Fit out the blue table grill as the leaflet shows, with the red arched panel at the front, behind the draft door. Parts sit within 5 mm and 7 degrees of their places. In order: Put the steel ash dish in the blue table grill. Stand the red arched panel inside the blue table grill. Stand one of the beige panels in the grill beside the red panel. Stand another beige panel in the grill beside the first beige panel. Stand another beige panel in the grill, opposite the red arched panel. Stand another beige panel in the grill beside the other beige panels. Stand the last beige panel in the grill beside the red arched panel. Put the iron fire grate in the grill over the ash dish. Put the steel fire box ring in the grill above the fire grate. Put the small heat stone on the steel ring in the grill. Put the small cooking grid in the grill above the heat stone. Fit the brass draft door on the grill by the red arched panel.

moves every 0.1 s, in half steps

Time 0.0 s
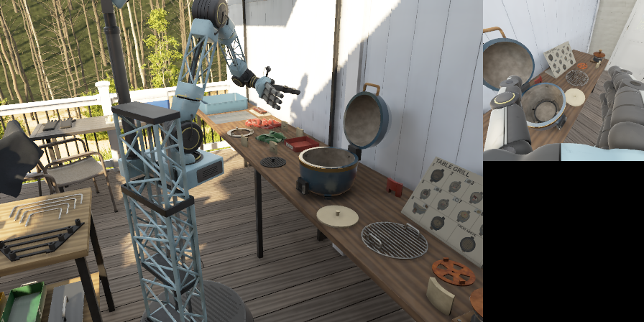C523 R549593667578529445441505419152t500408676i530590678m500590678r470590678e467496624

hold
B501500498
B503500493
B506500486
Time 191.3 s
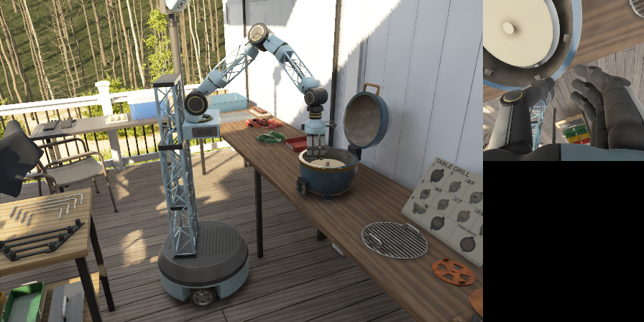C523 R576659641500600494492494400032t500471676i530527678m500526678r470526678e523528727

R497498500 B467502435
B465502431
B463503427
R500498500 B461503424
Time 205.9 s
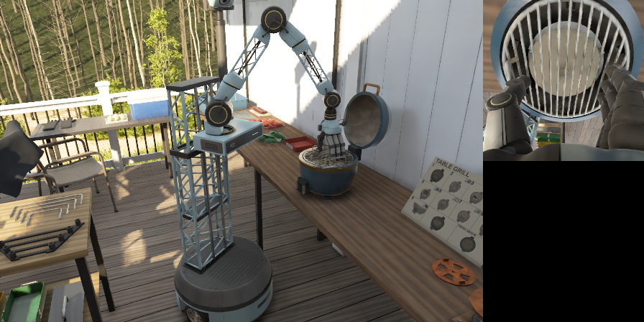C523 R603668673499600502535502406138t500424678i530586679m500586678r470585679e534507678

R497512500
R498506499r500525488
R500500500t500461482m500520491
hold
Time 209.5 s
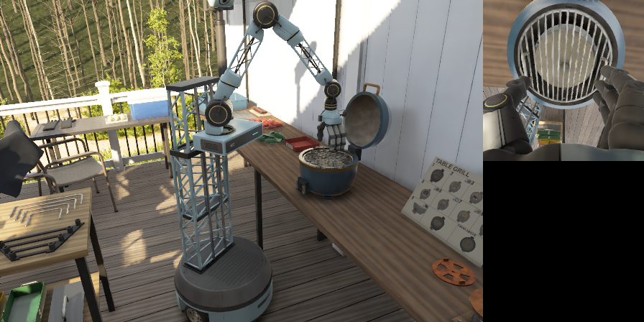C523 R603655672499600502535502406129t500423676i530581677m500575679r470580677e525502679

R500500500t500486500i500539484m500515499r500539484
Rt500492500i500526486m500510499r500526486
Rt500495499i500513491r500513491
Rt500497499i500508494r500508494
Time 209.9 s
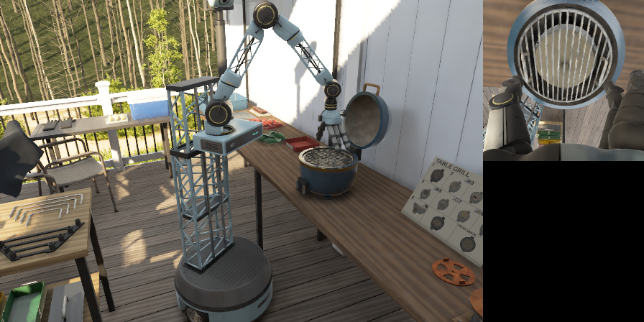C523 R603655672499600502535502406152t500410677i530621661m500590678r470621661e525502679

hold
R500498500t500501500m500498500
R500488500t500505500m500494500
R500474500t500508500m500492500
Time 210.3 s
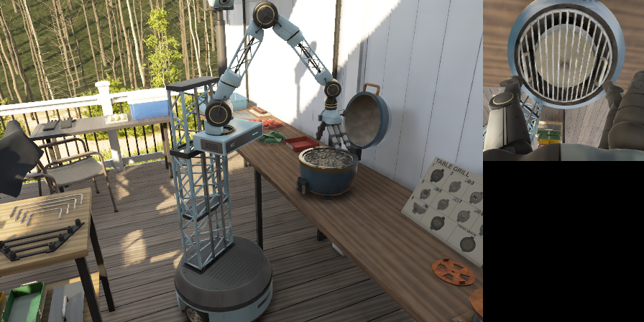C523 R603654673499600502535502406152t500410676i530624658m500587678r470624658e525501679

R500464500498500499500t500510500m500490500
R500462500t500510500m500490500
R500476500t500509500m500490500
Rt500507500m500490500
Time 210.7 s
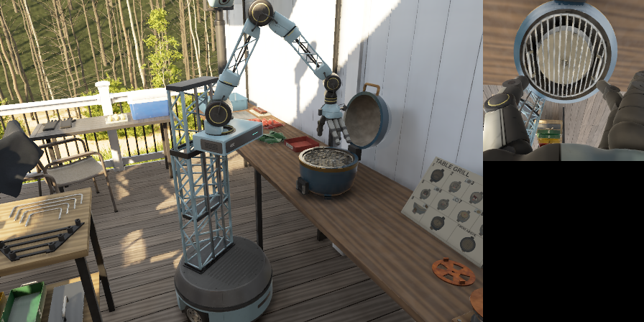C523 R603648673500600501535501406132t500421677i530624658m500576678r470624658e520499679

R500500497t500506499m500489500
Rt500506499m500489500
Rt500507499m500489500
Rt500508500m500489500
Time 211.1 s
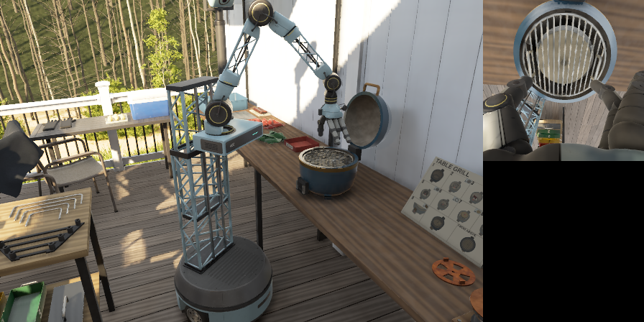C523 R603648672499600501535501406109t500429676i530624658m500561678r470624658e520499679

Rt500508500m500489500
Rt500509500m500488500
Rt500509500m500488500
Rt500509500m500488500
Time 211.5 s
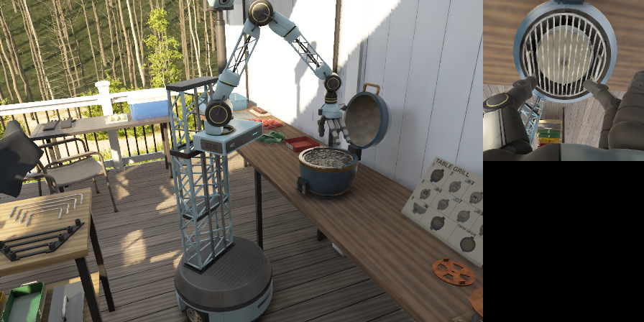C523 R603648672499600501535501406086t500439676i530624658m500547678r470624658e520499679

Rt500509500m500488500
Rt500509500m500488500 B494500501
Rt500509500m500488500 B482500503
Rt500510500m500489500 B469500505
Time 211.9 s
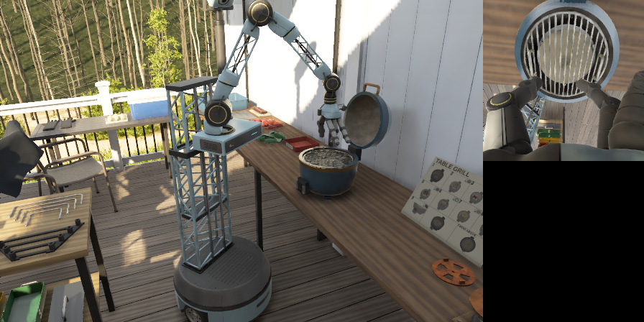C523 R601648674499600502536502407062t500448676i530624658m500533678r470624658e518499681

Rt500511500m500495500 B457500508
R499498502t500512500m500495500 B448499510
Rt500512500 B441499511
Rt500512500 B438499510
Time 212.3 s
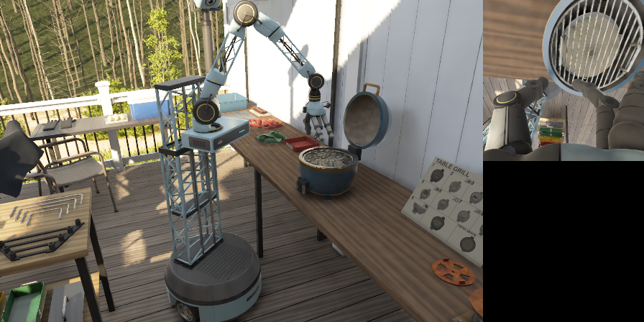C523 R586648689499600502538502408044t500459676i530624658m500527678r470624658e500499695

Rt500512500 B438499510
Rt500505498i500500499m500491497r500500499 B441499510
Rt500501500i500501499m500499500r500501499 B447500509
Rt500503500 B456500507
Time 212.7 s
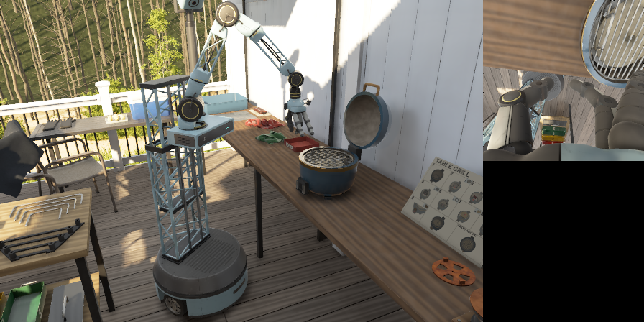C523 R562647709499600501541501409028t500470675i530621660m500521677r470621660e479499711

Rt500505499i500502498m500495499r500502498 B468500506
Rt500513497i500498501m500483494r500499501 B481500504
Rt500501500i500503497m500503500r500503497
Rt500499501i500503497r500505496
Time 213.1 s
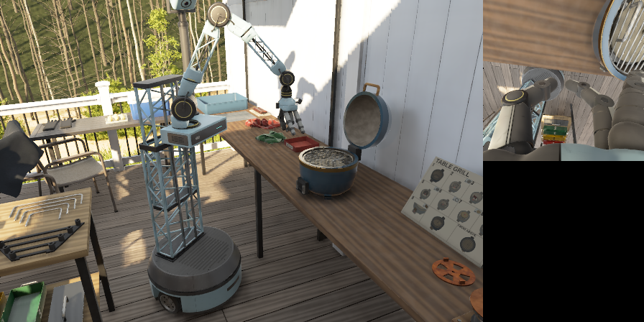C523 R554647716499600501542501409013t500477674i530618663m500513675r470620661e471499717

Ri500503497
Ri500503497r500503497
Ri500503497
Ri500504497
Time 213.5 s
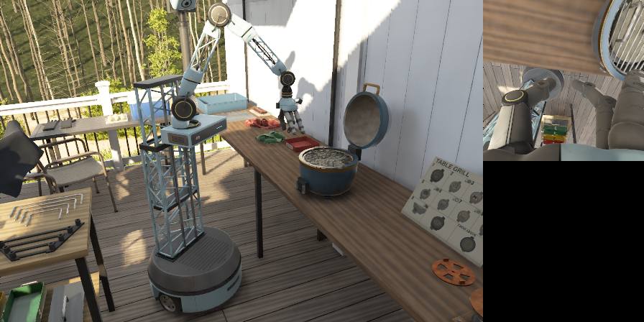C523 R554647716499600501542501409027t500474676i530617664m500524678r470625657e471499716

hold
hold
R508502512501498483500i500505496
R522506527502496463500i500505495
